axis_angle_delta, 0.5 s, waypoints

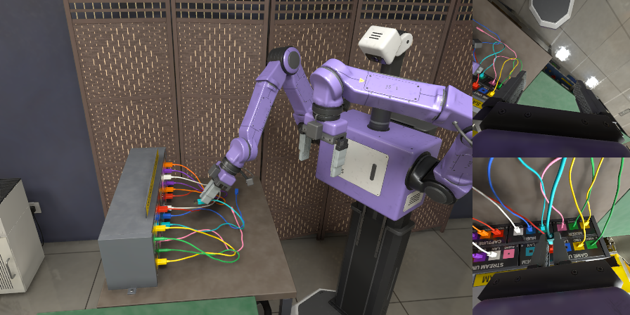R 544 -270 164, 57 -22 -79, 36 93 0, 14. L 417 76 409, 0 0 -100, 0 100 0, 94. Camera 1051 575 821, -53 -71 -46, -81 59 1

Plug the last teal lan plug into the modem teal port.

right position: 4.7 -10.8 -0.9; rotation: -0.01 -0.01 -1.00 8.5; gripper: 0.0
left position: 0.0 0.0 0.0; rotation: 0.71 0.60 -0.38 0.1
